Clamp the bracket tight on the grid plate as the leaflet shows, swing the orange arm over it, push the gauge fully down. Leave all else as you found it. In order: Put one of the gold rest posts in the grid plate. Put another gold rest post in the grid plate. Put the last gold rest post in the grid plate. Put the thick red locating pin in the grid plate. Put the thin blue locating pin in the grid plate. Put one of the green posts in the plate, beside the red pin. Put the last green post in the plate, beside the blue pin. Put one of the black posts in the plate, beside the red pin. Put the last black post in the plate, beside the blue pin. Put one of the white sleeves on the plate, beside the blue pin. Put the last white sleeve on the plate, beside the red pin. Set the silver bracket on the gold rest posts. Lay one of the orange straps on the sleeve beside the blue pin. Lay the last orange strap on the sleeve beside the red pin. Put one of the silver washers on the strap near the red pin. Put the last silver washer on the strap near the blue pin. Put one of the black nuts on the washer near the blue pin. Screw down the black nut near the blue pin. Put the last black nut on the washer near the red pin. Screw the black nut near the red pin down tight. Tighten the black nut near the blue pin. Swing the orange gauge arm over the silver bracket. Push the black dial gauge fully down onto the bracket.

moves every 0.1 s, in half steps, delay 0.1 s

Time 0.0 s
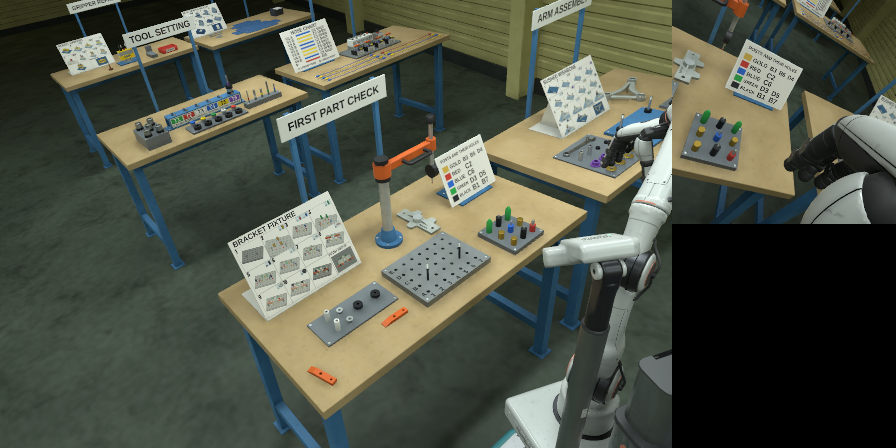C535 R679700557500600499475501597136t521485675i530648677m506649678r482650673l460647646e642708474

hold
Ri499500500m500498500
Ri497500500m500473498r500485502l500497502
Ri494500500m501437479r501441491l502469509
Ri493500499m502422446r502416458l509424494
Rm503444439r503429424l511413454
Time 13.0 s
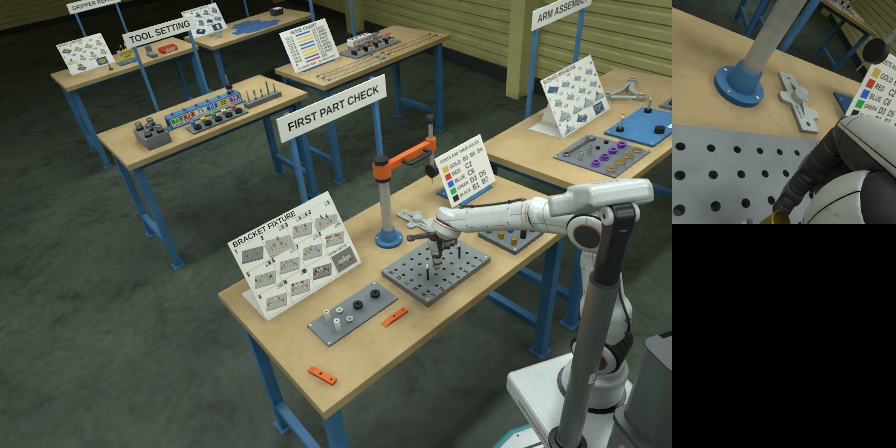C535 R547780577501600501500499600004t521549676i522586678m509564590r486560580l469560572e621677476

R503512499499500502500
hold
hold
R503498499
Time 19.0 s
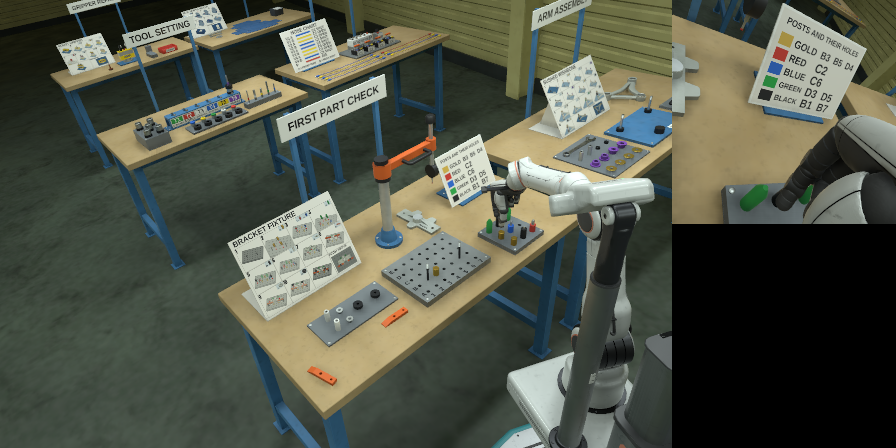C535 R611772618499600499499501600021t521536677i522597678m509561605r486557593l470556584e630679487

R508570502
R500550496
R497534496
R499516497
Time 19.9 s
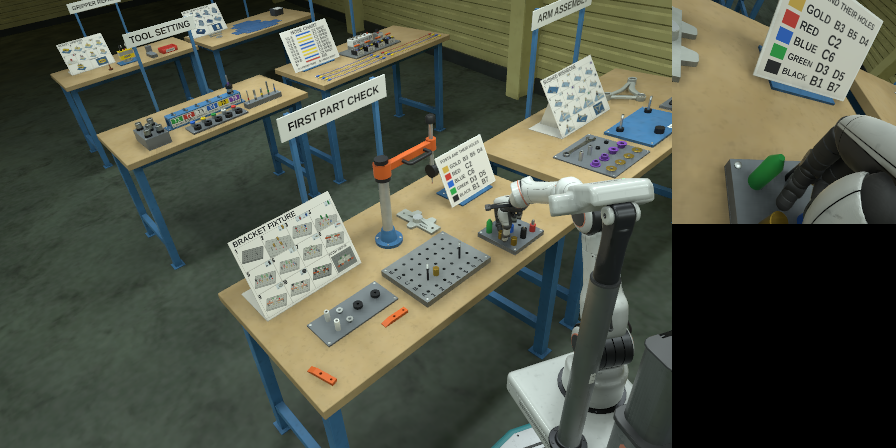C535 R614790620500600500499500600021t521536677i522597678m509561605r486557593l470556584e630681494

Ri500495500
Rt500505500i500494500
Rt500505500i500494500
Rt500505500i500494500
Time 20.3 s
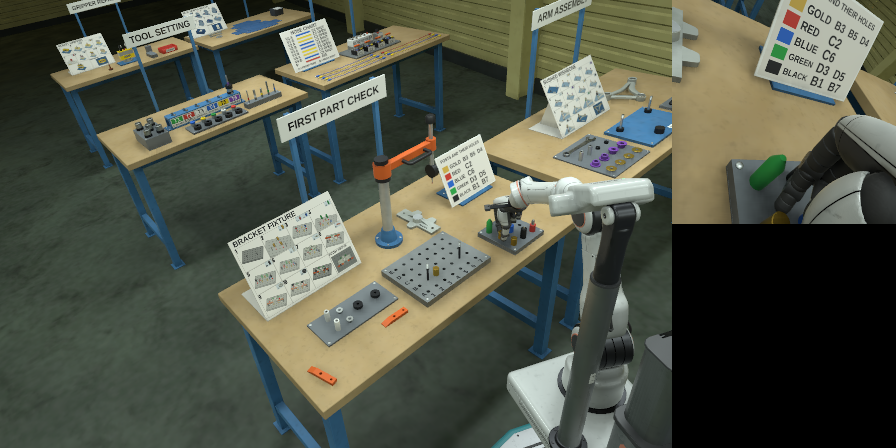C535 R614790620500600500499500600013t522542677i522592678m509561605r486557593l470556584e630681494

Rt499505500i500494500
Rt500505500i501494500
Rt500503499i500495499
Rt501510496i502489496m500500497r499500497l500500498
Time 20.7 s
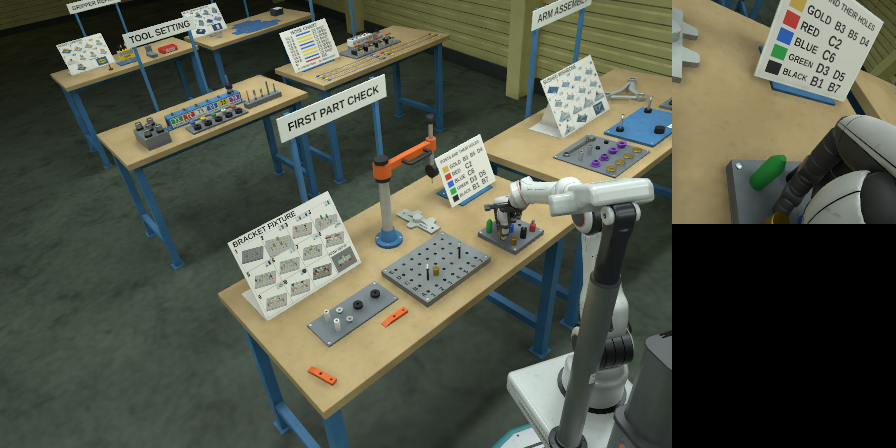C535 R613790620500600500499500600006t521546677i522586679m509561605r486557593l470556584e630681494

R501498498t502517494i503483493m500499495r500500496l500500496
R501492498t502520493i503482493m500500495r500500496l501501496
R501468498t502519494m500500495r500500496l501501496
R501442498m500500495r500500496l501501497
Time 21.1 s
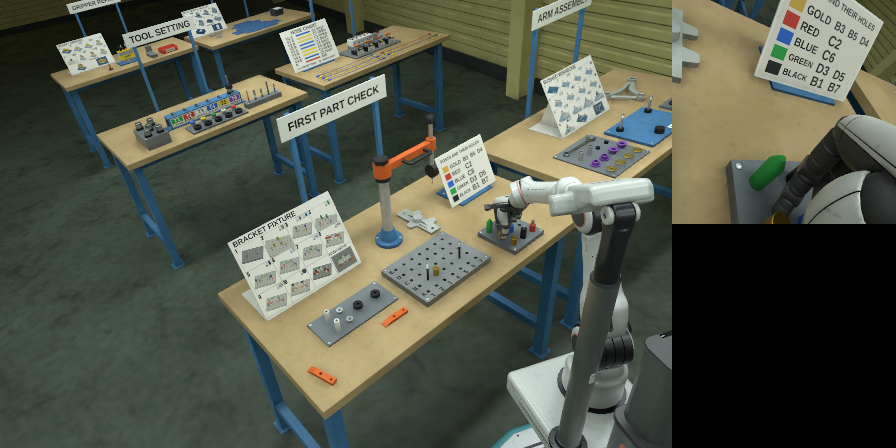C535 R614789620500600500499500600004t522548676i523584678m509561600r486557589l470556580e630681494

R501412498r500501496l500501497
R498396495500496500500m500500496r500501496l500501497
R480394486500484500500m500500496r499501496l500501497
R461412474500472500500
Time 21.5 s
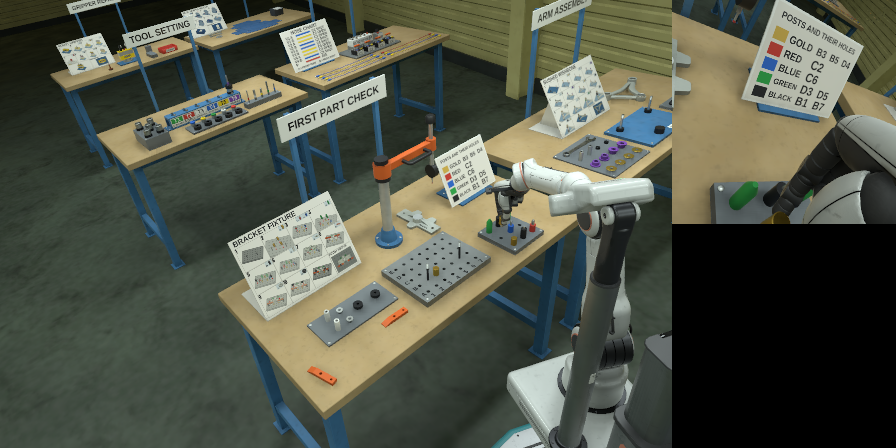C535 R613770619500600501497499600004t522547676i522584678m509562595r486558584l470558576e631679487

R440446464500458500500m500500496r499501497l500501497
R427478458497446501500
R422496455497442501500m500501497r500502498l500501498
R423500453499442502500
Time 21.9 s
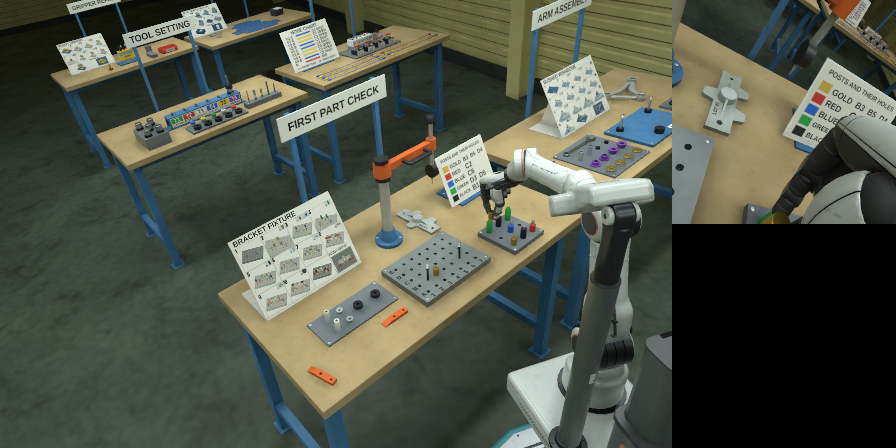C535 R597760611501600501459500591004t522547676i522584678m509562591r486559581l469559573e631677481

R421500453498442504500m500502498r500502499
R421500453498442504500
R423500453498442504500
R421500453498440504500
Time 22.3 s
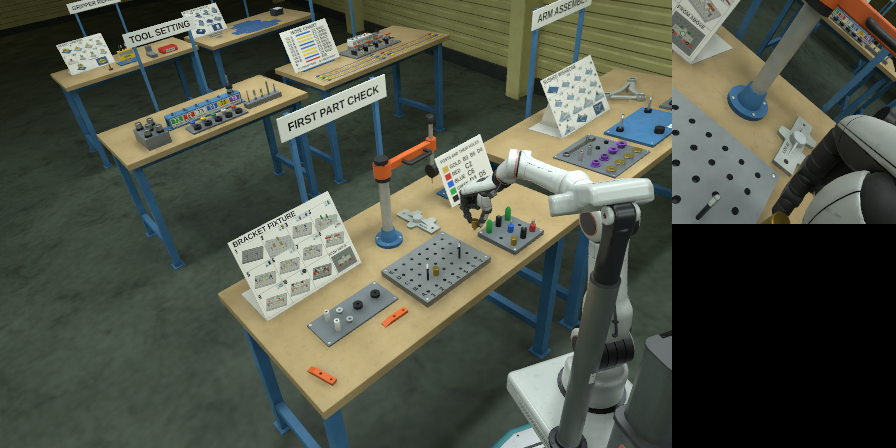C535 R582760602501600501428500570005t522547676i522584678m509564589r486560580l469559572e630678482

R423504453496442503500
R424516454497444501500
R440548464499456502500
R460580476498470504500
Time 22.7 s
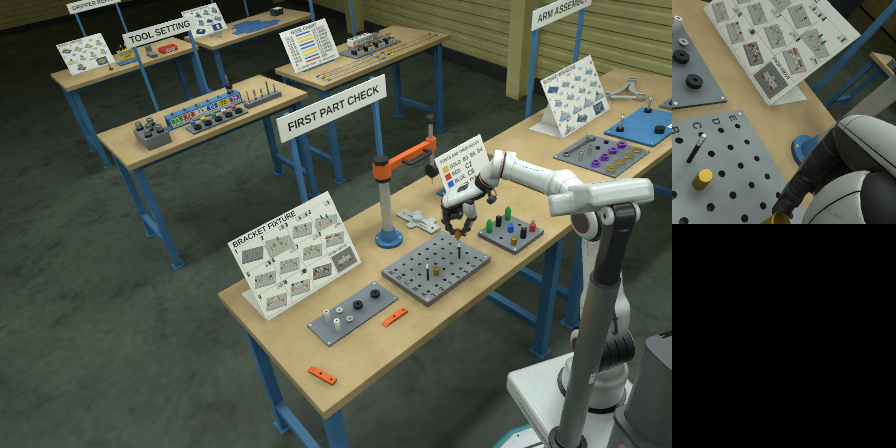C535 R565765592501600501405501532005t522548676i522584678m509564589r486560580l469559572e626679488

R479588488496484503500
R495574496
R501552498
R504534497
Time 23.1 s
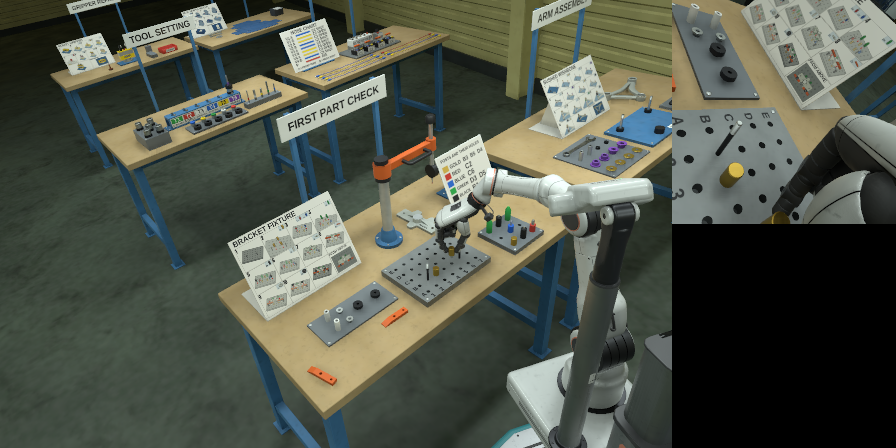C535 R562780591501600500403501525005t522547676i522584678m509564589r486560580l469559572e624681493

R504514497
hold
R501498498
hold
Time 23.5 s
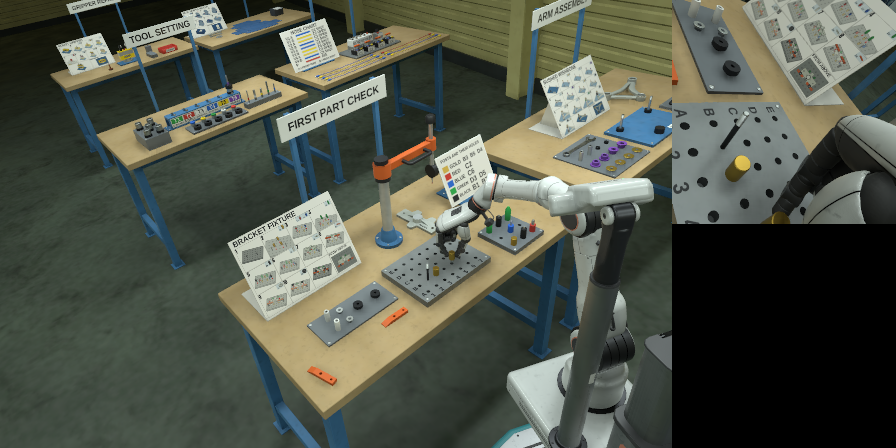C535 R562783590500600500403500525005t522547676i522584678m509564589r486560580l469559572e624682495

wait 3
R503500499
R503504499
R503506499
R503504499
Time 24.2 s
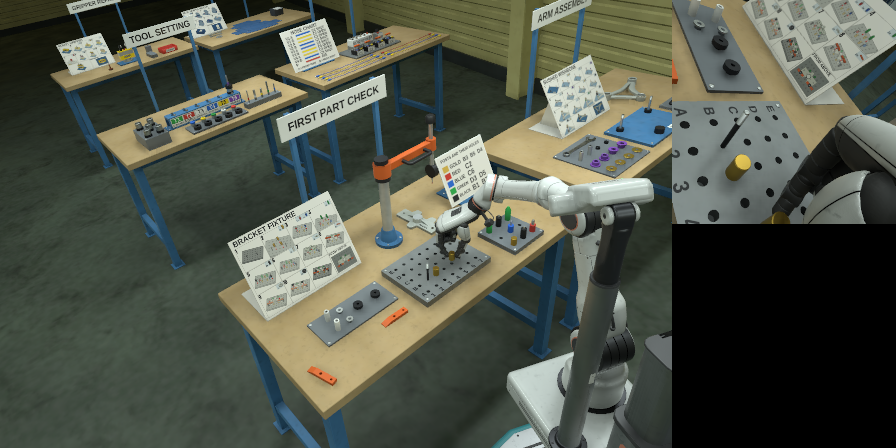C535 R562784591500600500403500525005t522547676i522584678m509564589r486560580l469559572e624682495

R503504499
R501506498
R501508498
R501510498
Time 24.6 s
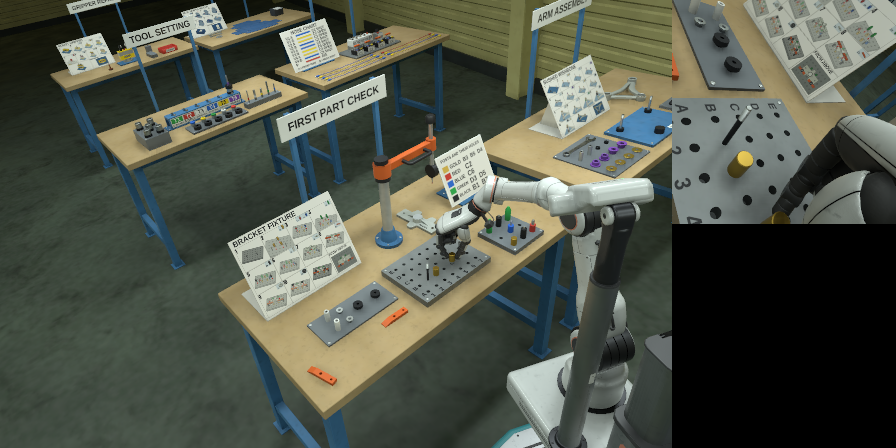C535 R562785591500600500403500525005t522547676i522584678m509564589r486560580l469559572e624682496

R503510499
R503510499
R501508498
R501506498
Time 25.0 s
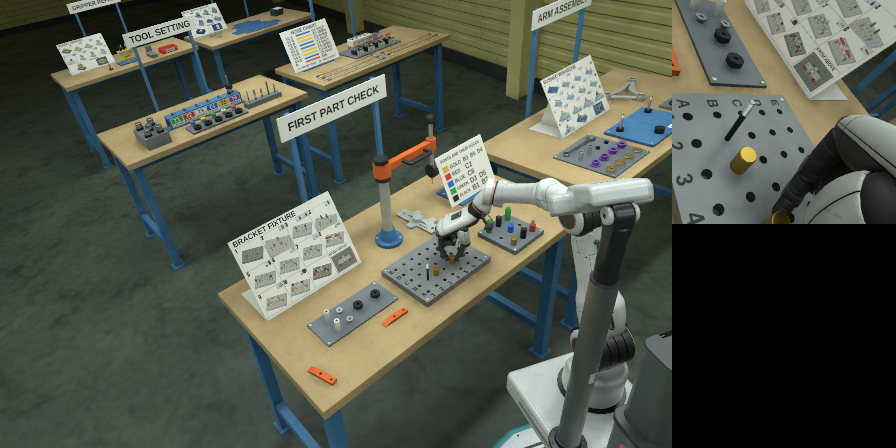C535 R562788591500600500403500525005t522548676i522584678m509564589r486560580l469559572e624682497

R501506498
hold
R501498498
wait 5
Rt502516495i502484495r500501499
Rt501507498i501493498
Rt500499500i500501500r500499500
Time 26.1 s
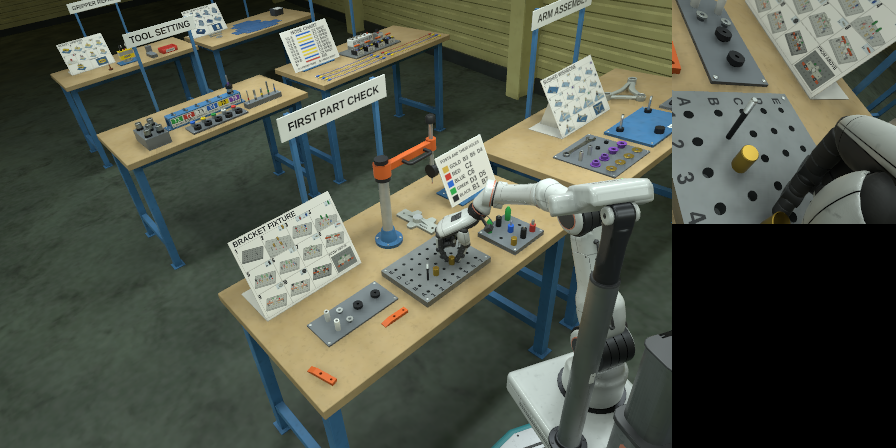C535 R562789591500600500403500525006t522547676i522585678m509564589r486561580l469559572e623683497

Rr500499500
Rt500499500i500502500
Rt500498500i500502500
R503498499t500496500i499504500
Rt500490500i499509500m500498507r500498506l501498505
Rt500493500m500499506r500498505l500498504
Rm500498511r500498510l501497508
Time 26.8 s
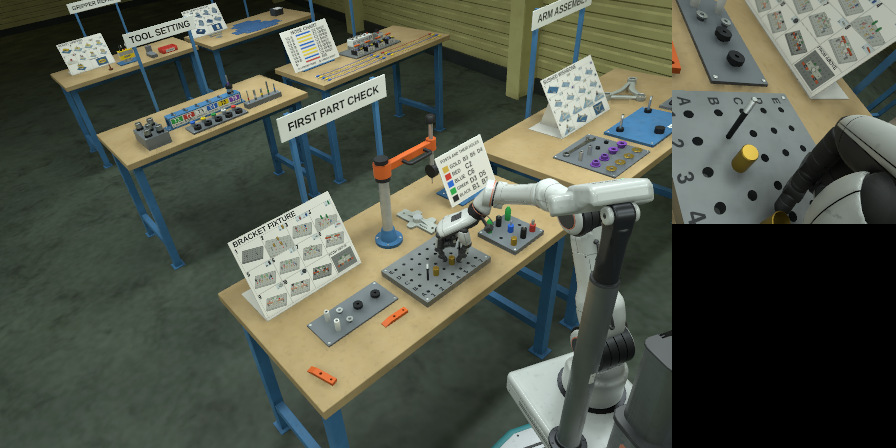C535 R562789591500600500403500525017t521539676i522593678m509563592r486559583l469558575e623683497

Rt500499500i500502500m500500506l500499505
Rm499501506r500499506l500500504
Rm499500503r500500503l501500502
Rm500500503r500500503l501500502
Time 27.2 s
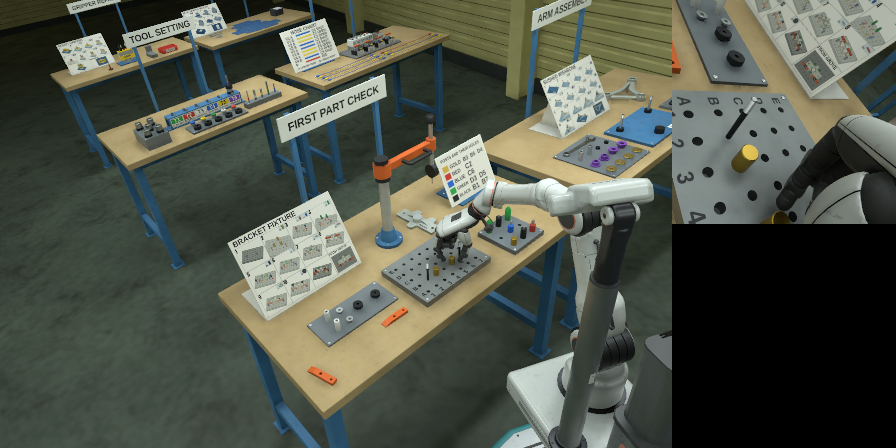C535 R562789591500600500403500525022t521537676i522597678m509562601r486557591l469556581e623683497

Rm500500503l501500502
R502480496m500500503l500500502
R502454496m500500503l500499502
R507424499
R513404502500502500500
